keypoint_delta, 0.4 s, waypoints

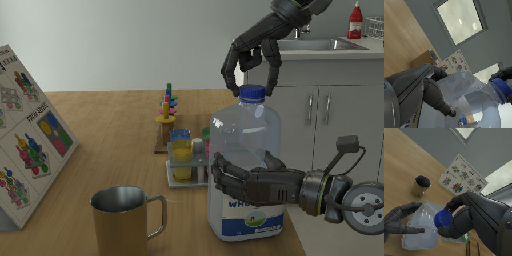R 91 161 648, 0 100 -1, -98 1 21, 34, tips 12 15 104, 20 62 105, 6 62 105, -9 36 47, -18 35 43. L 72 257 617, -40 -19 90, 91 -16 38, 61, tips -1 -3 104, 19 -76 105, 4 -79 105, -8 -82 102, -23 -86 86. Base. Camera 407, 0 33 94, 100 1 0

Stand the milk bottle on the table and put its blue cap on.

R500499499498502487500500519t500498500i500502500m500502500 L500501500487502496513495506t496466496i500524497m500515498r500504500l499500500
